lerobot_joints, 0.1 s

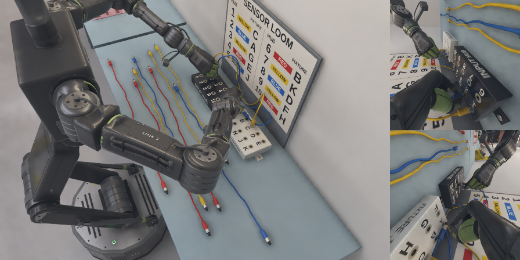R joints 84 53 -107 103 55 -16 -34, 562 -156 71, 74 -2 -67, 0 100 -4, 0, tips 14 39 123, 18 51 125, 7 44 66, -10 42 59, -22 40 54. L joints 78 40 -100 101 34 -24 -11, 565 57 64, 74 1 -67, 0 100 1, 0, tips 19 -37 124, 16 -59 125, 7 -45 63, -10 -43 56, -21 -42 51. Torso joints 438. Base. Camera 95 -758 896, 26 55 -79, 91 -42 0
{"right_j1.pos": 84.4, "right_j2.pos": 52.8, "right_j3.pos": -107.0, "right_j4.pos": 103.5, "right_j5.pos": 55.4, "right_j6.pos": -15.8, "right_j7.pos": -33.5, "right_grip.pos": 0, "right_thumb_x.pos": 14.3, "right_thumb_y.pos": 39.5, "right_thumb_z.pos": 122.9, "right_index_x.pos": 18.0, "right_index_y.pos": 51.3, "right_index_z.pos": 125.2, "right_middle_x.pos": 6.5, "right_middle_y.pos": 44.3, "right_middle_z.pos": 66.4, "right_ring_x.pos": -9.6, "right_ring_y.pos": 41.7, "right_ring_z.pos": 59.0, "right_little_x.pos": -21.6, "right_little_y.pos": 40.4, "right_little_z.pos": 53.7, "left_j1.pos": 78.0, "left_j2.pos": 39.6, "left_j3.pos": -100.3, "left_j4.pos": 101.3, "left_j5.pos": 34.3, "left_j6.pos": -24.4, "left_j7.pos": -11.2, "left_grip.pos": 0, "left_thumb_x.pos": 18.7, "left_thumb_y.pos": -36.6, "left_thumb_z.pos": 124.0, "left_index_x.pos": 15.7, "left_index_y.pos": -58.5, "left_index_z.pos": 125.3, "left_middle_x.pos": 6.9, "left_middle_y.pos": -44.5, "left_middle_z.pos": 63.0, "left_ring_x.pos": -9.8, "left_ring_y.pos": -43.3, "left_ring_z.pos": 55.9, "left_little_x.pos": -21.5, "left_little_y.pos": -41.8, "left_little_z.pos": 50.9, "t1.pos": 438.4, "forward.pos": 0.0, "left.pos": 0.0, "turn_left.pos": 0.0}

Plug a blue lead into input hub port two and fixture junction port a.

{"right_j1.pos": 84.7, "right_j2.pos": 52.5, "right_j3.pos": -107.4, "right_j4.pos": 103.0, "right_j5.pos": 55.9, "right_j6.pos": -15.5, "right_j7.pos": -33.8, "right_grip.pos": 0, "right_thumb_x.pos": 15.2, "right_thumb_y.pos": 42.4, "right_thumb_z.pos": 122.2, "right_index_x.pos": 18.2, "right_index_y.pos": 48.9, "right_index_z.pos": 124.2, "right_middle_x.pos": 6.5, "right_middle_y.pos": 43.9, "right_middle_z.pos": 67.4, "right_ring_x.pos": -9.7, "right_ring_y.pos": 41.7, "right_ring_z.pos": 60.0, "right_little_x.pos": -20.8, "right_little_y.pos": 39.8, "right_little_z.pos": 53.4, "left_j1.pos": 76.8, "left_j2.pos": 39.4, "left_j3.pos": -100.8, "left_j4.pos": 99.8, "left_j5.pos": 33.9, "left_j6.pos": -23.3, "left_j7.pos": -11.4, "left_grip.pos": 0, "left_thumb_x.pos": 22.7, "left_thumb_y.pos": -65.3, "left_thumb_z.pos": 110.5, "left_index_x.pos": 21.8, "left_index_y.pos": -29.2, "left_index_z.pos": 110.3, "left_middle_x.pos": 6.8, "left_middle_y.pos": -44.6, "left_middle_z.pos": 62.9, "left_ring_x.pos": -10.3, "left_ring_y.pos": -43.0, "left_ring_z.pos": 56.4, "left_little_x.pos": -21.1, "left_little_y.pos": -41.9, "left_little_z.pos": 51.0, "t1.pos": 438.1, "forward.pos": 0.0, "left.pos": 0.1, "turn_left.pos": 0.0}
